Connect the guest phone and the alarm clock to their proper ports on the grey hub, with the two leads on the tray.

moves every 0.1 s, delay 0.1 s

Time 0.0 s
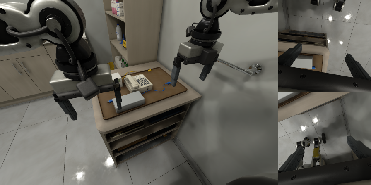C541 R544557328500600500596500529110e603495287 L471562298500600500404500471110e404516274

hold
R503502499499501503500
R508505497498502507492
R514510495497504513500
R519515492496507521500
R515519490495507527493
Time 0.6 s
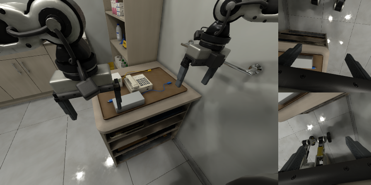C541 R549561326481598497596520522102e615509280 L471562299500600500404500471110e404516274

R505521490495505531500
R490521491496503533493
R475521492497501534500
R464518494498499532493
R458514496498496526500e498514499
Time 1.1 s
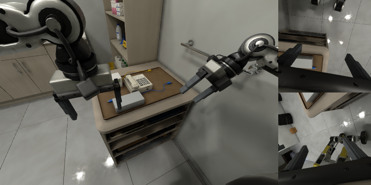C541 R542572321429570492568571516081e622549268 L471562299500600500404500471110e403516274

R459510498499496520494e496503509
R465506501499496513500e492512515
R470503502499496508500e486525518
R472502502499496505493
R467502503499496502500e474535524
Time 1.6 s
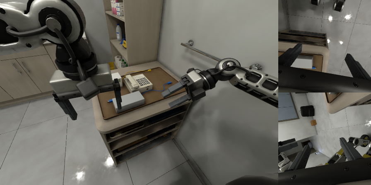C541 R523575321415551485548586519068e616557276 L471562298500600500404500471110e404516274

R460502507499494497500e461538535
R458501512501493490493e451529546
R464500517503494481500e449508552
R475500521506497473494e453490552
R489502523509500468500
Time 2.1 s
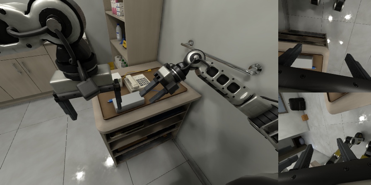C541 R504576328433571478566570527055e593567299 L471562298500600500404500471110e404516274

R501507524513502466493
R507513525516504467500
R508519525518507470494
R505527524521510474500e483487512
R502528520520510480500e487491508
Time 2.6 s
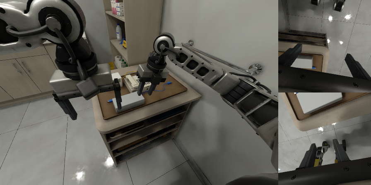C541 R506583340478598503593520531042e580558311 L471562299500600500404500471110e404516274

R499523513515508487500
R496514507509504493500
R493505502504499496500
R487497498500492497497
R478493495498485496500e479487510
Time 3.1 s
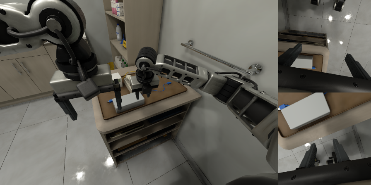C541 R503591345498597523596496528039e572556315 L471562298500600500404500471110e404516274

R470490493498480494500e472478513
R464487492499476492500e466473513
R462486492499475491500e462475510
R465488493499477492500e463475507
R472491495500481494500e471477504
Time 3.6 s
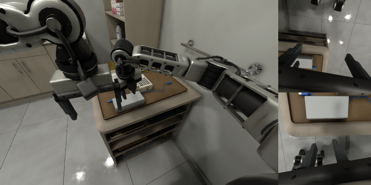C541 R486585341503598520575484564039e555543321 L471562299500600500404500471110e404516274

R482493497501487496500
R490496498501493498500
hold
hold
hold
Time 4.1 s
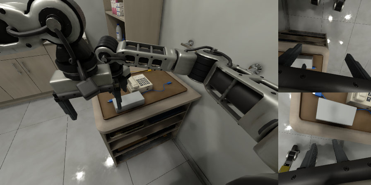C541 R480583340504598522565481573039e549539321 L471562298500600500404500471110e404516274

B500500497
B500500487
B500500473
R501500500 B500500458
R502500500 B500500445
L501500500 B500500435
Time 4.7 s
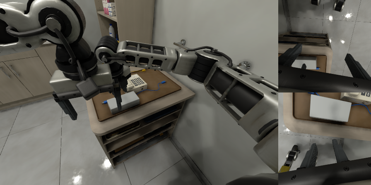C541 R480583340504598522566481573039e552539320 L471562299500600500404500471110e405516277

B500500429
L501500501 B500500427
B500500428
B500500432
L500500499 B500500439
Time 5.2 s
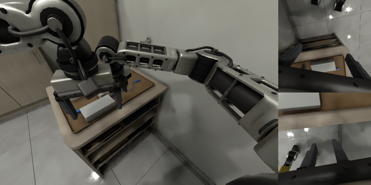C541 R481583340504598522566481573039e552539320 L471562299500600500404500471110e405516277

B500500450
B500500464
R499500500 L499500500 B500500479
B502500494
R498500500 B510500505
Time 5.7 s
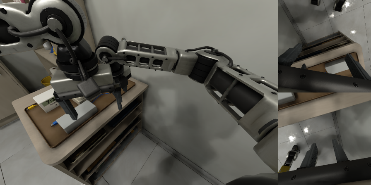C541 R480583340504598522566481573039e549539322 L471562299500600500404500471110e404516274

L499500500 B524500513
B538501519
B549501524
B557501528
L499500500 B562502531
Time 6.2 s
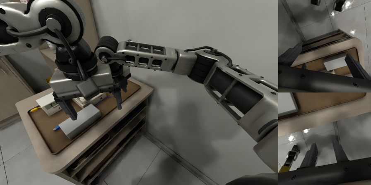C541 R480583340504598522566481573039e547539325 L471562299500600500404500471110e402516276

B563502532
R499500500 B561502530
B555501527
B545501523
B533501518
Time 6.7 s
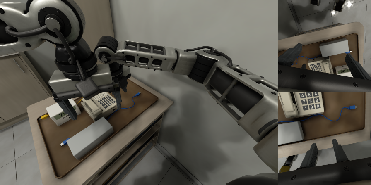C541 R480583340504598521566481573039e548539323 L471562298500600500404500471110e403516275

R501499498 B520501511
hold
R501499499500500500500
R501499499
hold
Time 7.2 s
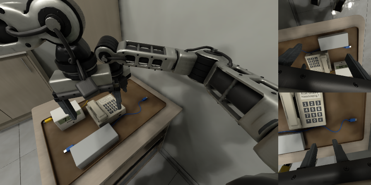C541 R480582340504598521566481573039e549539321 L471562298500600500404500471110e403516274

hold
hold
L501500500
hold
hold
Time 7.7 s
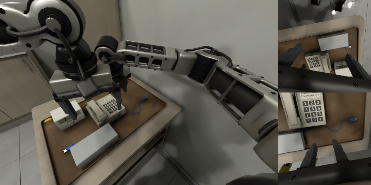C541 R480582340504598521566481573039e549539321 L471562299500600500404500471110e404516274

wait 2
R500502500 L500502500
R500507500e500507500 L500507500e500507500
R500514500e500515500 L500514500e500515500
R500520500e500520500 L500520500e500520500
R500525500e500522500 L500525500e500523500
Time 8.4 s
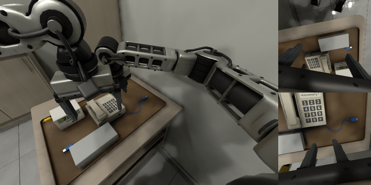C541 R480583340504598521566481573039e549540321 L471562298500600500404500471110e404517274

R500526500e500524500 L500526500e500524500
R500525500e500524500 L500525500e500524500
R500523500e500523500 L500524500e500523500
R500522500e500523500 L500522500e500523500
R500523500e500523500 L500523500e500523500
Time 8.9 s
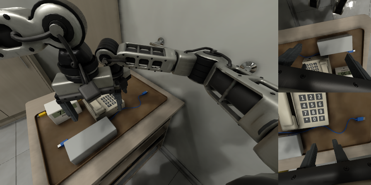C541 R480584340504598521566481573039e549541321 L471564299500600500404500471110e404518274

R500522500e500523500 L500522500e500523500
R500522500e500522500 L500522500e500522500
R500522500e500522500 L500521500e500522500
R500523500e500522500 L500522500e500522500
R500522500e500522500 L500522500e500522500
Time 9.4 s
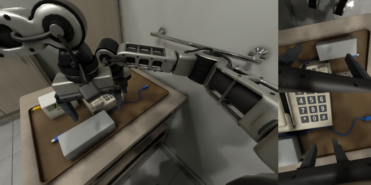C541 R480584340504598521566481573039e549541321 L471563299500600500404500471110e404518274

R500520500e500521500 L500521500e500521500
R500516500e499519500 L500517500e500519500
R500510500e499514500 L500510500e500513499
hold
hold
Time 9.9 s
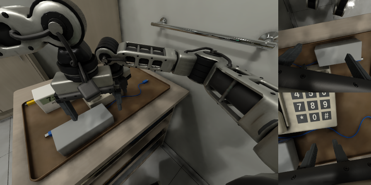C541 R480582340504598521566481573039e549539321 L471562298500600500404500471110e404516274

L500500500
hold
hold
R501496501499504500500e500493500
R503491504499509500500e499484501
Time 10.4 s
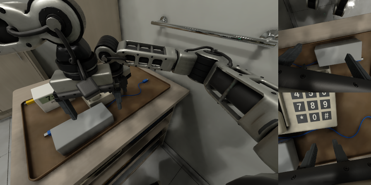C541 R480582340504598521566481573039e549538321 L471562299500600500404500471110e404515274

R507485510498517501500
R512484516497525501500e502484500 Le501502500
R518484524496532502500e505482500
R522490530496536503500
R525495536497537503500
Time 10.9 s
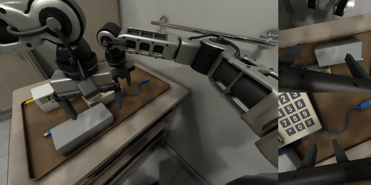C541 R485576347509599514588485546039e550531322 L471562299500600500404500471110e404516274

R526499538497538503500
R526500539498538504500
R526501539498538505500
R525505537499537505500
R522510534500537504500
